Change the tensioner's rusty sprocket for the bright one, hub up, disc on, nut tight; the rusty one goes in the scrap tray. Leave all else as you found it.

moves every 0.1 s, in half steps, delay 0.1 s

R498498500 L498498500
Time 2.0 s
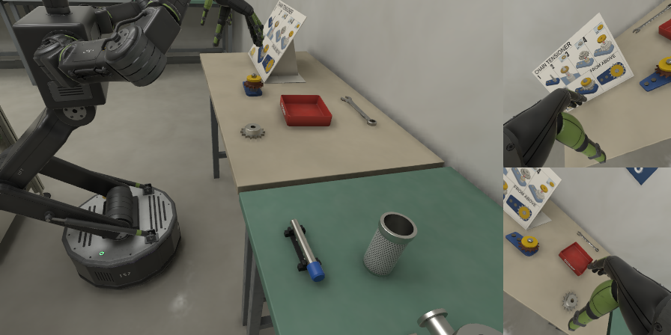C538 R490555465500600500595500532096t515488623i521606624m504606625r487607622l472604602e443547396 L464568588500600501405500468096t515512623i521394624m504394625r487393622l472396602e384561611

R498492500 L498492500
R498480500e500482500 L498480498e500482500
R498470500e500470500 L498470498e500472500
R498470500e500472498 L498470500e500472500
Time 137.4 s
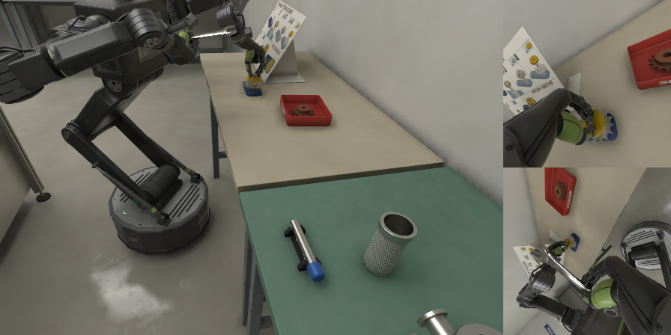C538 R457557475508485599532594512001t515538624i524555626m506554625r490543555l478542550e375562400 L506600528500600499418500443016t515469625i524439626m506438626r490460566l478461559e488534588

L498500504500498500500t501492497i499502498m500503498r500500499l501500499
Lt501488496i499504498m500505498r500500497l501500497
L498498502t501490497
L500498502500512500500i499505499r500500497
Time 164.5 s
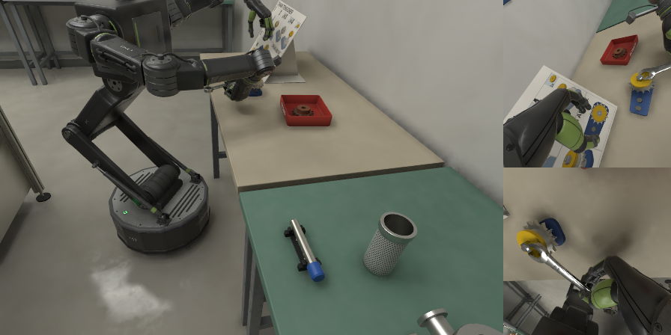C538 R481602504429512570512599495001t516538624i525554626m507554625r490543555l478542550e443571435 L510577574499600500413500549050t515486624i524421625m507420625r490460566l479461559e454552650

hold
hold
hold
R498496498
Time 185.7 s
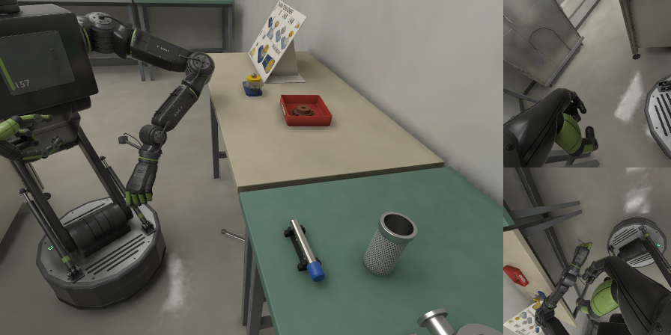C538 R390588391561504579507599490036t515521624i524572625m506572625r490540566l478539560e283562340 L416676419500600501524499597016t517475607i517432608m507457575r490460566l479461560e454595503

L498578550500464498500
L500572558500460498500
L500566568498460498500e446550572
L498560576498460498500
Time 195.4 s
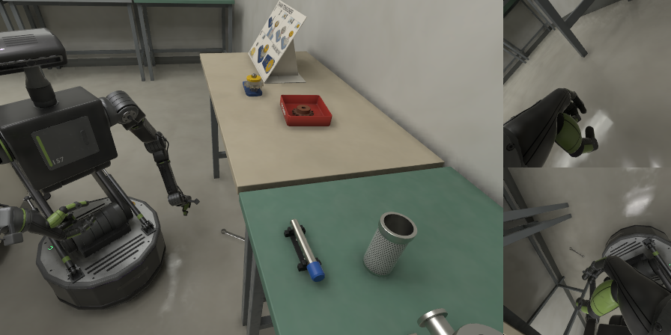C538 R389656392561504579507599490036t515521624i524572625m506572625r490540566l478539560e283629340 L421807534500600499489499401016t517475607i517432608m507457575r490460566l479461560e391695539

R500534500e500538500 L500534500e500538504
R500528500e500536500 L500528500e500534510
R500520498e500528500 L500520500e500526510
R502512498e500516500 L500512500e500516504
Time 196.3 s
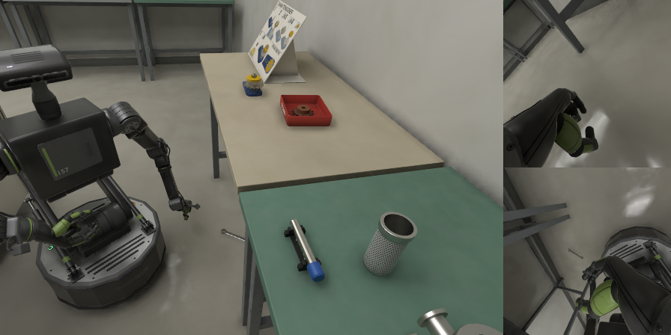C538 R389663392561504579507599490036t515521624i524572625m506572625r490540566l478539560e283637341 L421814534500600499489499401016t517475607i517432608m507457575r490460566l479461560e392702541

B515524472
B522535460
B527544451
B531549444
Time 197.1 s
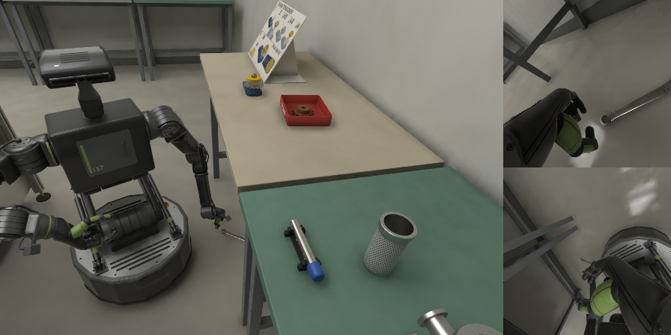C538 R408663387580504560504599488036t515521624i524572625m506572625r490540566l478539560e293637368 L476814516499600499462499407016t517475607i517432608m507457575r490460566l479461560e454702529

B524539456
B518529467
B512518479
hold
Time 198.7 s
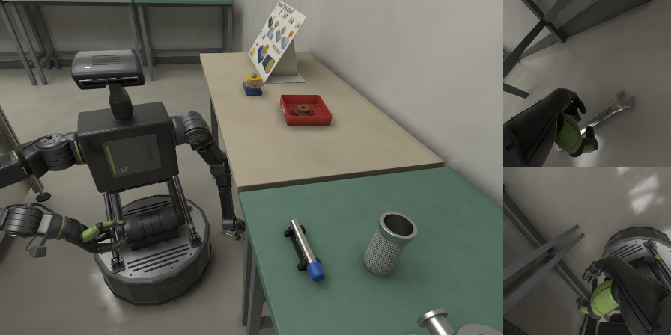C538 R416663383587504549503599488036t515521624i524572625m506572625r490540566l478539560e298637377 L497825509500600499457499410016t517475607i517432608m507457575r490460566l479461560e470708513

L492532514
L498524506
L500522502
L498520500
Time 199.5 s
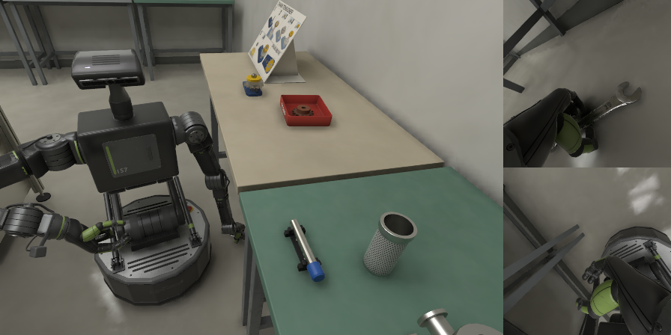C538 R416663383587504549503599488036t515521624i524572625m506572625r490540566l478539560e298637377 L496834511500600499459499409016t517475607i517432607m507457575r490460566l479461560e467713497

L500504498
Lt500499500i500499501
hold
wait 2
L500500498i500499502
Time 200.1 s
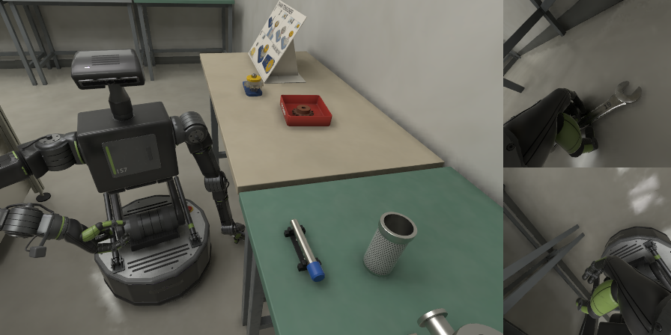C538 R416663383587504549503599488036t515521624i524572625m506572625r490540566l478539560e298637377 L496834511500600499459499409016t517475606i517432607m507457575r490460566l479461560e467714496

L500498498t500495500i500504501
L500498498
L500498498i500505500
Lt500498500i500505500
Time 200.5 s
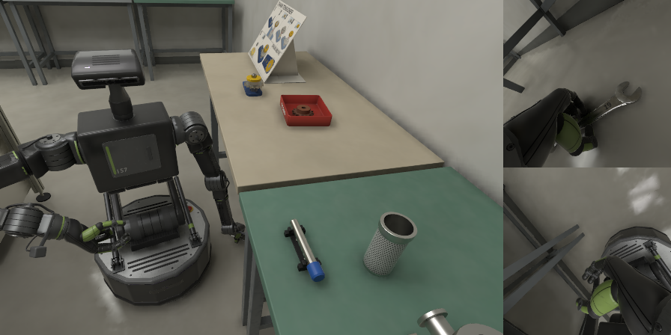C538 R416663383587504549503599488036t515521624i524572625m506572625r490540566l478539560e298637377 L496834511500600499459499409010t517471606i517434608m507457575r490460566l479461560e467713498

Li500505500
Lt500498500i500505500
Lt500501499i500501499m500500499l500500499
Lt501498498i501503498m500500497r500500497l500500498
Ll501500497
Lt501495499i501504499m500500497r500500497
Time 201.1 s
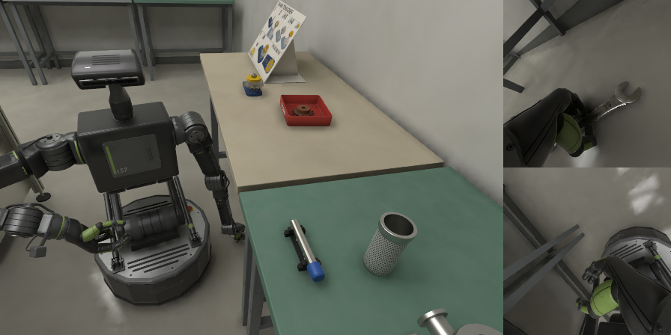C538 R416663383587504549503599488036t515521624i524572625m506572625r490540566l478539560e298637377 L496834511500600499459499409007t518470606i518439607m507457573r490460564l479461558e467713498

Lt500496499i501505498m500500497r500500497l501499497
Lm500500497r500500497
Lm500500497r500500497l500500498
Lm500500497r500500497l500500498
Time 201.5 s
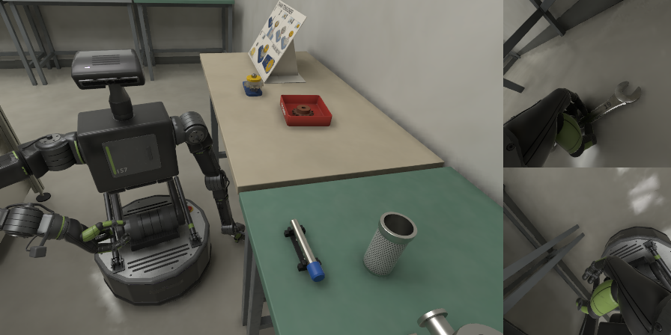C538 R416663383587504549503599488036t515521624i524572625m506572625r490540566l478539560e298637377 L496834511500600499459499409006t518468606i518439608m507457569r490460561l479460555e467713498

L500494500
L502488500m500500497r500499498l500499498
L502484502
L502482502
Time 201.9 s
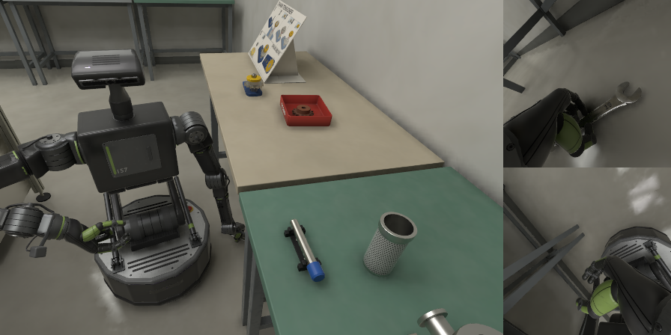C538 R416663383587504549503599488036t515521624i524572625m506572625r490540566l478539560e298637377 L496832511500600499459499409006t518468606i519439608m507457566r490460558l479460553e468712503

L500478500t500498498m500499500r499498500l500499500
L500472498
L502466500t500497498m500499499r500498499
L502464500
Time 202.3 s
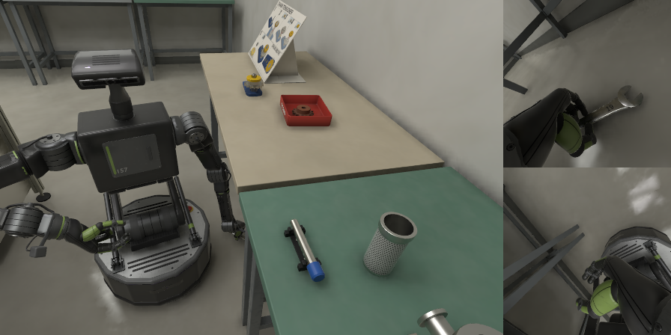C538 R416663383587504549503599488036t515521624i524572625m506572625r490540566l478539560e298637377 L496827511500600499459499409006t518468607i519439607m507456565r490458558l478459553e469708512

L500464500r500499498l500500499
L500468500
L502478500
hold
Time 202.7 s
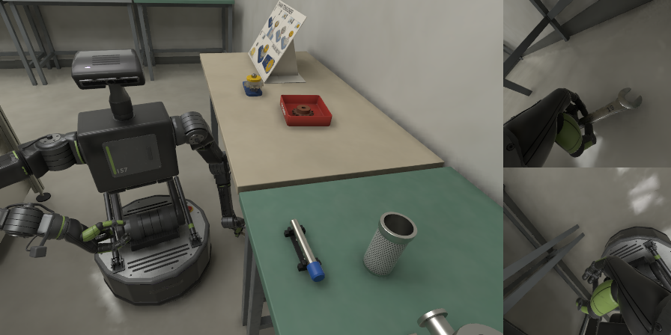C538 R416663383587504549503599488036t515521624i524572625m506572625r490540566l478539560e298637377 L496820511500600499459499409006t518469607i519439607m507455564r490457556l478459552e470705519

L500498500
hold
hold
hold
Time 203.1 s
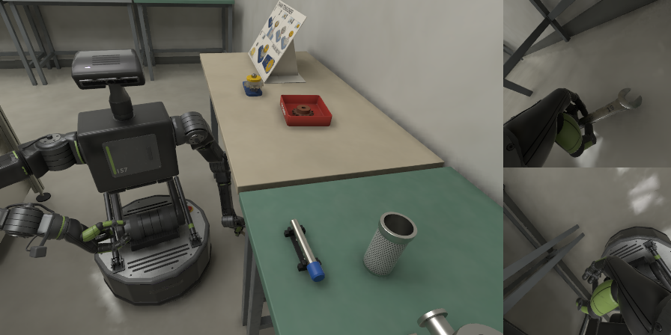C538 R416663383587504549503599488036t515521624i524572625m506572625r490540566l478539560e298637377 L496820511500600499459499409006t518469607i519439607m507455564r490457556l478459552e470705519

Li500504499m500499499l500499499
L500500502
hold
hold
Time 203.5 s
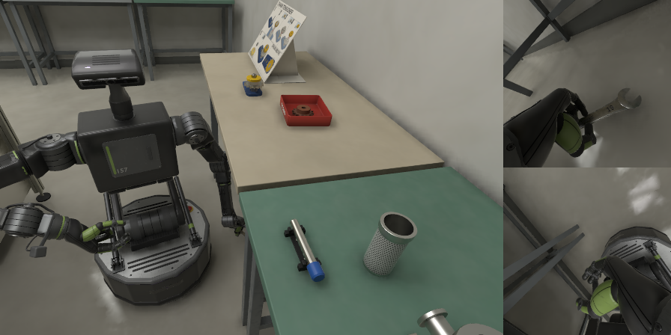C538 R416663383587504549503599488036t515521624i524572625m506572625r490540566l478539560e298637377 L496820511499600499459499409007t518469607i518439608m507454563r490457556l478458551e470705519

hold
B498497503
B494489512
B488477525
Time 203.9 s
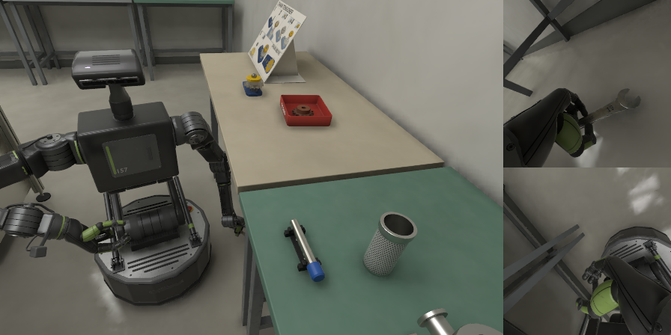C538 R416663383587504550502599488036t515521624i524572625m506572625r490540566l478539560e297637376 L495820512499600499460499408007t518469607i518439608m507454563r490457556l478458551e468705520

B483466537
B478456548
B475448556
B473444560
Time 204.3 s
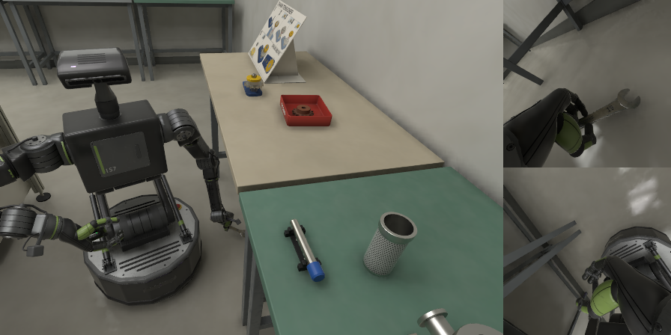C538 R408663386580504560504599488036t515521624i524572625m506572625r490540566l478539560e291637364 L471820524499600499471499404007t518469607i518439608m507454563r490457556l478458551e440705529

B473443562
B474446559
B476450555
B479458546
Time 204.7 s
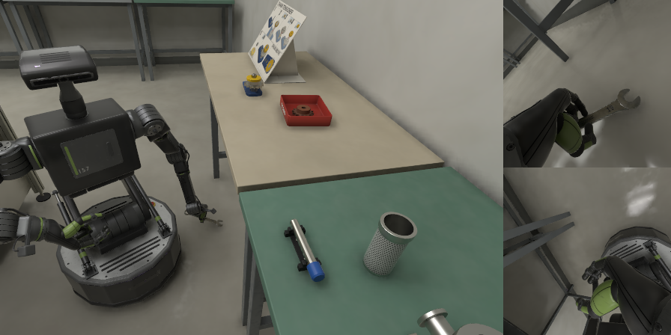C538 R396663389568504573506599489036t515521624i524572625m506572625r490540566l478539560e285637346 L434820536500600499488499401007t518469607i518439608m507454563r490457556l478458551e403705536

B483467537
B489478524
B495491510
hold
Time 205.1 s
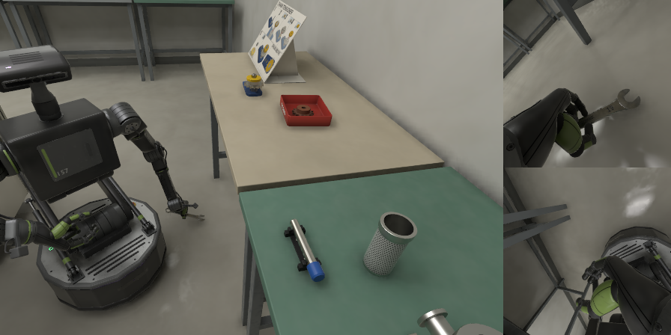C538 R389663390561504579507599490036t515521624i524572625m506572625r490540566l478539560e284637338 L413820540500600499498499400007t518469607i518439608m507454563r490457556l478458551e386705537

hold
hold
hold
hold
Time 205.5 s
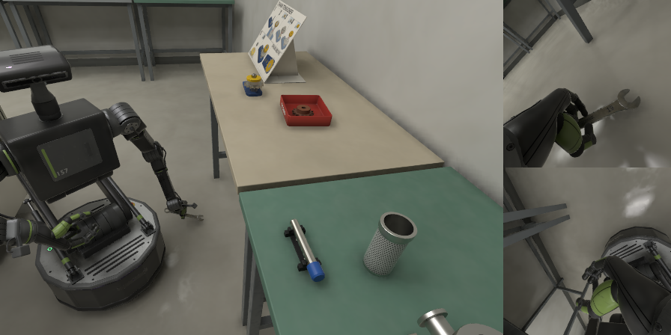C538 R390663390561504579507599490036t515521624i524572625m506572625r490540566l478539560e284637339 L413820540500600499498499400007t518469607i518439608m507454563r490457556l478458551e387705537

hold
hold
R500496498 L500494500
R500490498e500490500 L500488500t501496497e500490502
R502482500e500480500 L500480500e500482498
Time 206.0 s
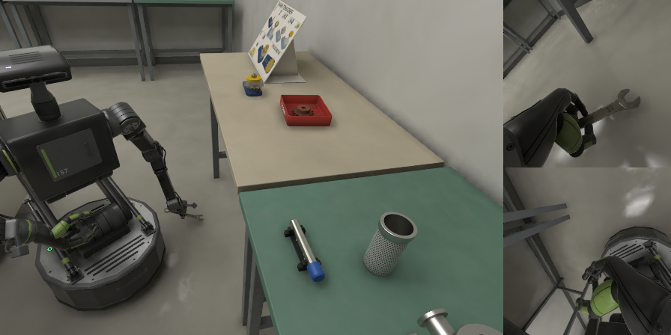C538 R389662390561504579507599490036t515521624i524572625m506572625r490540566l478539560e283637339 L413819540500600499498499400007t518468607i518439608m507454563r490457556l478458551e387704537

R502474500e500474500 L500474500e500474498
R502468500e500468500 L500468500e500468498
R500462498e500462500 L500460500e500460500
R500456498e500456500 L500452500e500456504
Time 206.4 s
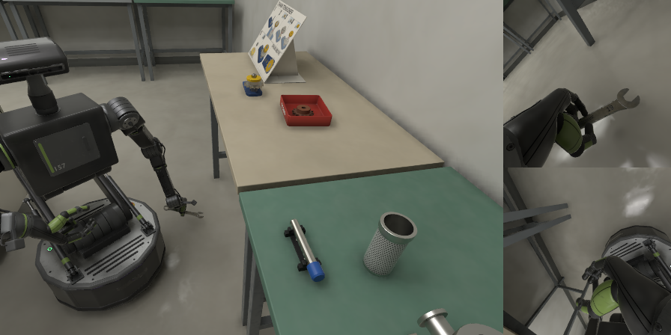C538 R390655390561504579507599490036t515521624i524572625m506572625r490540566l478539560e284630339 L413812540500600499498499400007t518468607i518439608m507454563r490457556l478458551e387697537

R500448498e500454500 L500446500e498452510
R502448500e500456500 L500446500e498452510
R502450500e500456500 L500450500e498452506
R502456500e500456500 L500456500e500458500
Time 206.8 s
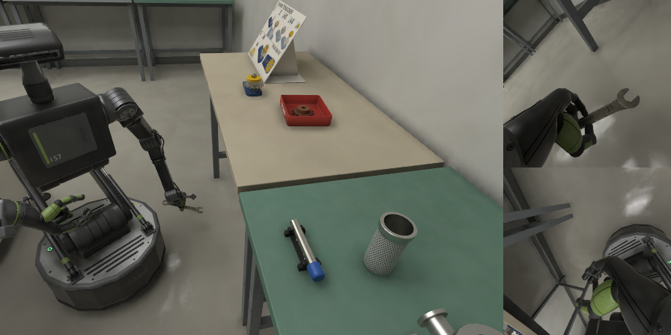C538 R390644390561504579507599489036t515521624i524572625m506572625r490540566l478539560e284620339 L413801540500600499498499400007t518468607i518439608m507454563r490457556l478458551e386687539

R502458498e500458500 L500458498e500458500
R500458498e500458500 L500456498e500458502
R500460498e498460500 L502458500e500460500
R500462500e500460500 L500460500e500460498
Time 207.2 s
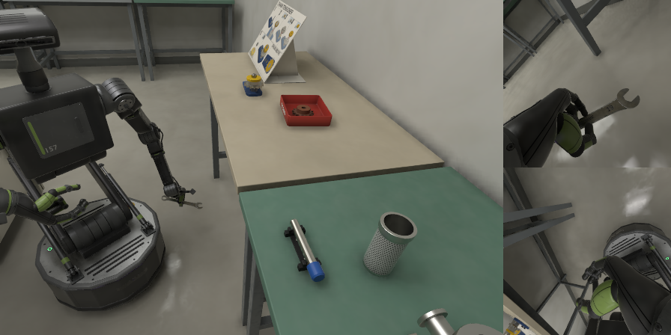C538 R389636390561504579507599490036t515521624i524572625m506572625r490540566l478539560e283611339 L413792540500600499498499400007t518468607i518439608m507454563r490457556l478458551e386678539

R502460500e500460500 L500458500e500458500
R502458500e500458500 L500456500e500458500
R502456498e500456500 L500454500e498456502
R500458498e500458500 L500456500e500458500
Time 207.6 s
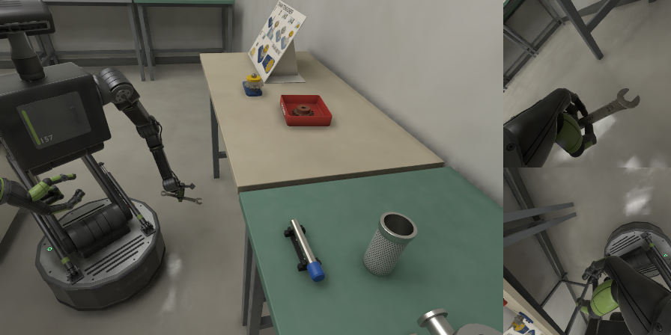C538 R390627390561504579507599490036t515521624i524572625m506572625r490540566l478539560e284602339 L413784540500600499498499400007t518468607i518439608m507454563r490457556l478458551e386669539

R500460498e500458500 L500458500e500458498
R502458498e500458500 L502456500e500458500
R502456498e500458500 L500456498e500458502
R500458500e500458500 L500456500e500458500
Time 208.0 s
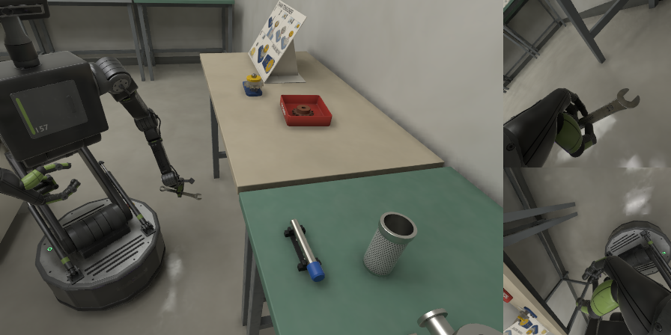C538 R390617390561504579507599490036t515521624i524572625m506572625r490540566l478539560e284593339 L413774540500600499498499400007t518468607i518439608m507454563r490457556l478458551e386660539

R500458500e500458500 L500456500e500458500
R502458498e500458500 L500458500e500458500
R502458498e500458500 L500456500e500458502
R502460498e500460500 L502458498e500460500
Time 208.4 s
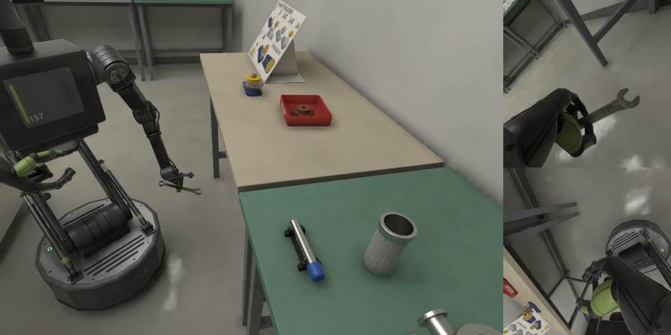C538 R390609390561504579507599490036t515521624i524572625m506572625r490540566l478539560e283584339 L413765540500600499498499400007t518468607i518439608m507454563r490457556l478458551e386651539

R502458500e500460500 L502456500e500458500
R502458500e500458500 L500456500e500458500
R500458498e500458500 L500456500e500458500
R500456498e500458500 L500456500e500456502
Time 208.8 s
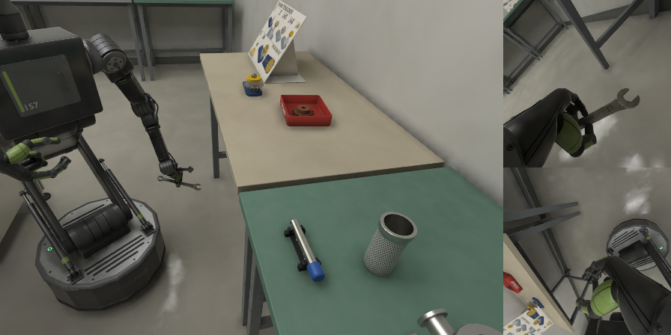C538 R390600390561504579507599490036t515521624i524572625m506572625r490540566l478539560e284575339 L413756540500600499498499400007t518468607i518439608m507454563r490457556l478458551e386642539

R502460498e500460500 L500458500e500460500
R502460498e500458500 L500458500e500460500
R502460498e500458500 L500458498e500460500
R500458500e500460500 L502458498t499496497e500460500
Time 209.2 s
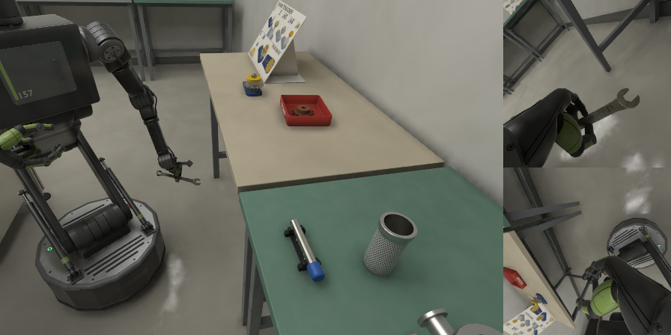C538 R390591390561504579507599490036t515521624i524572625m506572625r490540566l478539560e284566339 L413748540500600499498499400007t518468607i518439608m507454563r490457556l478458551e386633539

R500458500e500460500 L502456500e500458500
R500460498e500458500 L500458500e500458498
R502464498e500460500 L500462500e500462494
R502468498e500462500 L500468498e502464490
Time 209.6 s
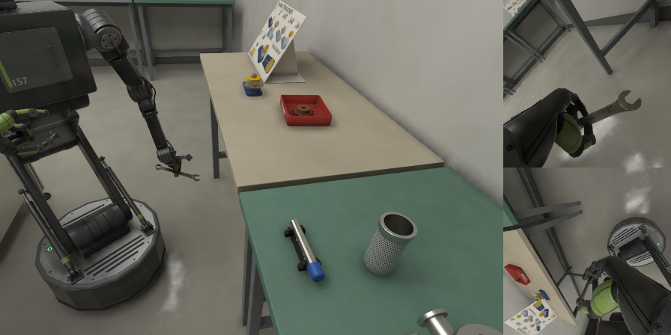C538 R390582390561504579507599490036t515521624i524572625m506572625r490540566l478539560e283557339 L413739540500600499498499400007t517468607i518439608m507454563r490457556l478458551e386624538

R502478500e500472500 L500476500e502474492
R500486500e500482500 L500484500e500484498
R500492500 L500490500
hold
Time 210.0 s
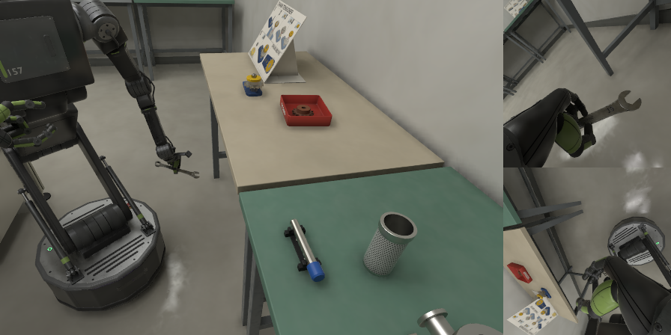C538 R390579390561504579507599490036t515521624i524572625m506572625r490540566l478539560e283553339 L413736540500600499498499400007t517468607i518439608m507454563r490457556l478458551e387620537

hold
hold
hold
L502496492500508500500
L504492482500518500500
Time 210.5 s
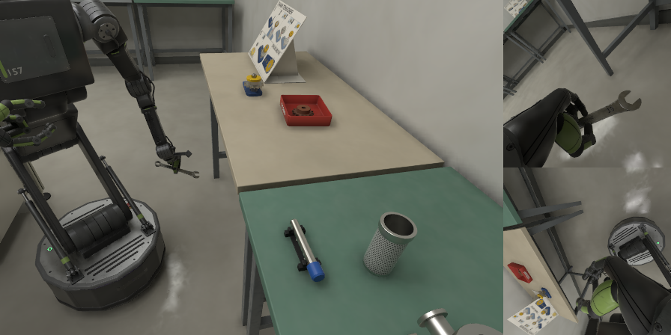C538 R390579390561504579507599490036t515521624i524572625m506572625r490540566l478539560e283553339 L413736540500600499498499400007t517468607i518439608m507454563r490457556l478458551e387620537

L506490474500526500500
L506490470500532500500
L504490466500536500500
L506488468500534500500
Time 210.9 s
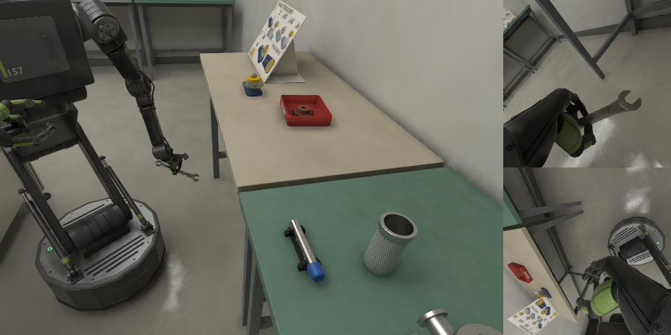C538 R390579390561504579507599490036t515521624i524572625m506572625r490540566l478539560e283553339 L414734534500600499477499403007t517468607i518439608m507454563r490457556l478458551e386620538

L506488468500534500500
L506490466500536500500
L506490466500536500500
L508490466500534500500e512496504
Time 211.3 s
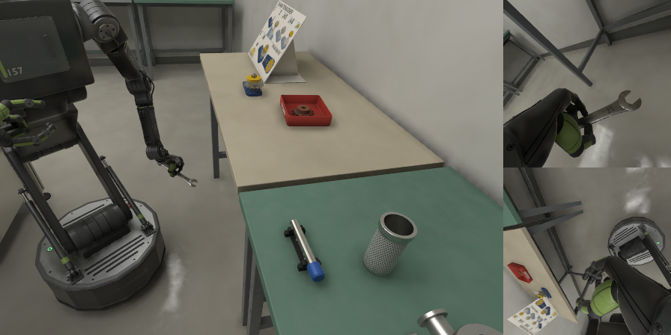C538 R390579390561504579507599490036t515521624i524572625m506572625r490540566l478539560e283553339 L415732527499600499452499412007t517468607i518439608m507454563r490457556l478458551e387619539

L508488466500534500500e514494504
L508490466500534500500e512496504
L506490468500534500500
L506490466498534500500
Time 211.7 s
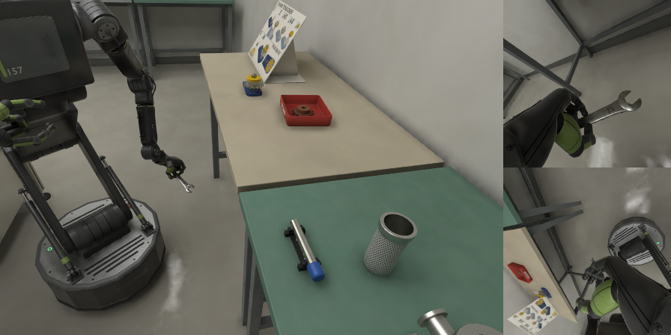C538 R390579390561504579507599490036t515521624i524572625m506572625r490540566l478539560e283553339 L417731520499600500431499427007t517468607i518439608m507454563r490457556l478458551e389618540

L506488468498534500500
L506488466500534498500
L506490466500534498500
L506490466500536500500
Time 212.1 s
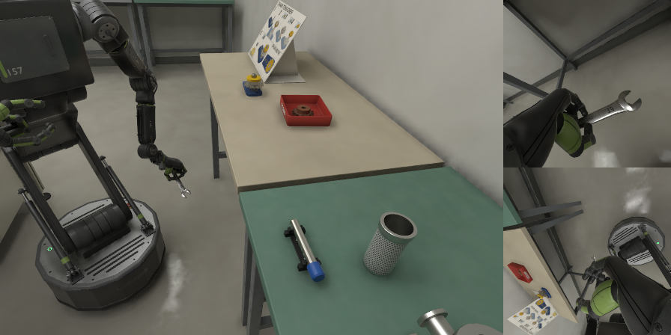C538 R390579390561504579507599490036t515521624i524572625m506572625r490540566l478539560e283553339 L418728513500600500415499447007t517468607i518439608m507454563r490457556l478458551e391617541

L506490468500534500500
L508488468500534500500
L508488466500534500500e526492504
L506488468500534500500
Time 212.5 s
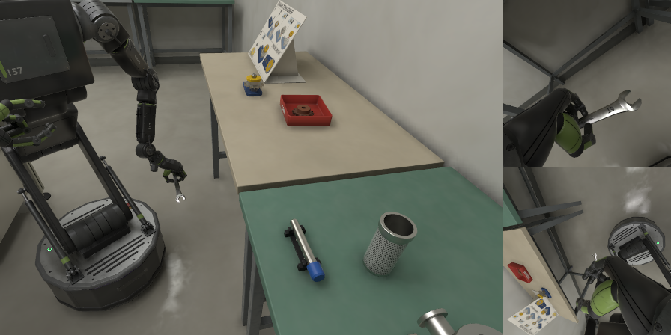C538 R390579390561504579507599490036t515521624i524572625m506572625r490540566l478539560e283553339 L419726506499600500404499471007t517468607i518439608m507454563r490457556l478458551e395616542

L504488468498534500500
L504488468498534502500
L506486468500534500500t502496497
L504486466500534500500
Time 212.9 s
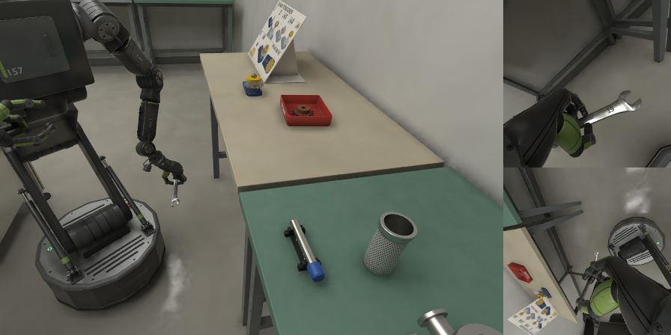C538 R390579390561504579507599490036t515521624i524572625m506572625r490540566l478539560e283553339 L420724499499600500400499496007t517468607i518439608m507454563r490457556l478458551e399614543

L504486466500534500500
L504486468500534500500
L504486470498534500500
L504484468498534500500
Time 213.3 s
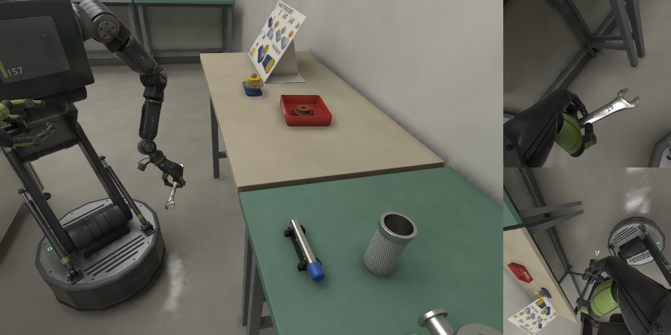C538 R390579390561504579507599490036t515521624i524572625m506572625r490540566l478539560e283553339 L421722492499600501402499521007t518468607i518439608m507454563r490457556l478458551e403613543

L504480458500536500500e534490496
L504474450500536500500
L504468440500534502500
L502464434500534502500
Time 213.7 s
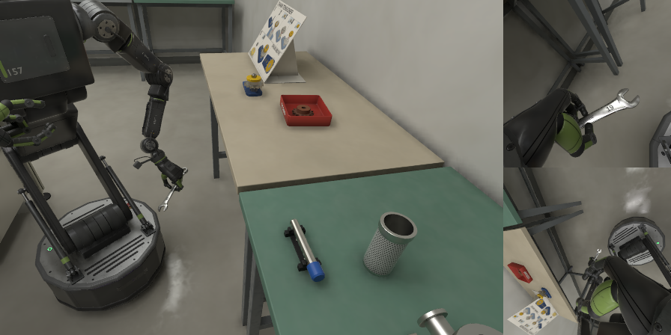C538 R390579390561504579507599490036t515521624i524572625m506572625r490540566l478539560e283553339 L421717483500600501411499546007t518468607i518439608m507454563r490457556l478458551e410611542

L502460432498534500500
L502460436498532500500
L500474460500520500500
hold
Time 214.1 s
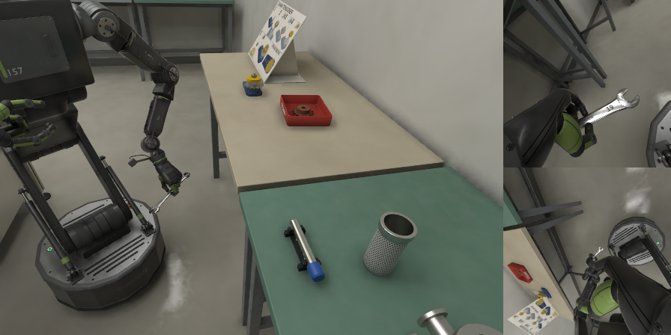C538 R390579390561504579507599490036t515521624i524572625m506572625r490540566l478539560e283553339 L422710469500600500425499566007t518468607i518439608m507454563r490457556l478458551e416609540

hold
hold
L498480472500514500500
L498462444500530500500
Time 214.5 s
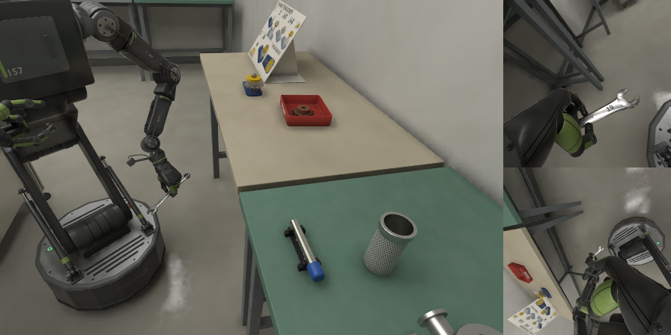C538 R390579390561504579507599490036t515521624i524572625m506572625r490540566l478539560e283553339 L422709468500600501426499567007t518468607i518439608m507454563r490457556l478458551e417609539

L500452432500536500500
L498454434500534502500
L496454434498534502500e548486468
L496452434498536500500
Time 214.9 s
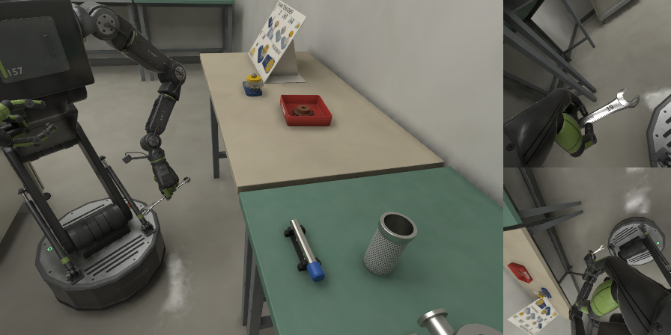C538 R390579390561504579507599490036t515521624i524572625m506572625r490540566l478539560e283553339 L421700454500600501445499584007t518468607i518439608m507454563r490457556l478458551e427607533

L498454436500534500500t499496497
L498454434500534502500
L498454434500534502500
L498452436500534500500
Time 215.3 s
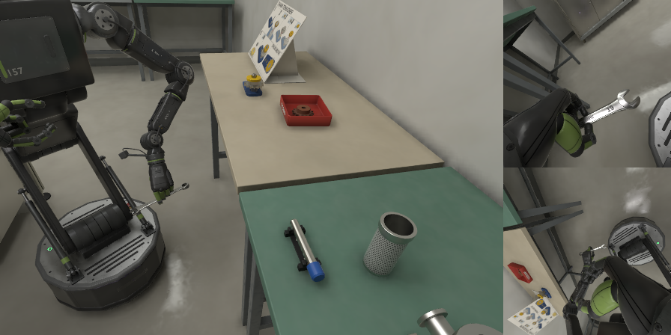C538 R390579390561504579507599490036t515521624i524572625m506572625r490540566l478539560e283553339 L421691440500600501469499595007t517468607i518439608m507454563r490457556l478458551e436603524

L498450440498536500500
L500448444498536500500
L502446450500534500500
L504444454500534502500
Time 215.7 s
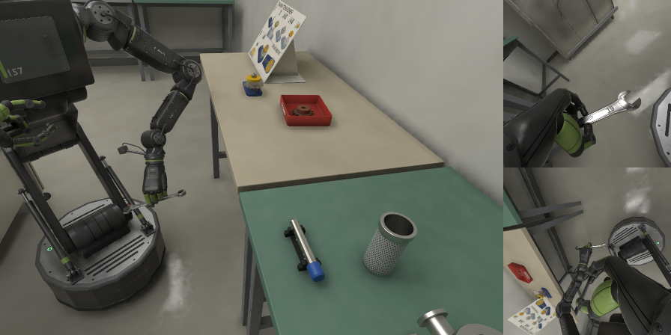C538 R390579390561504579507599490036t515521624i524572625m506572625r490540566l478539560e283553339 L421680427501600501495500600007t517468607i518439608m507454563r490457556l478458551e446597514

L508438458500534502500e548438446
L510434462500534500500e546430448
L512424468500534500500e544420452
L514420476500534502500
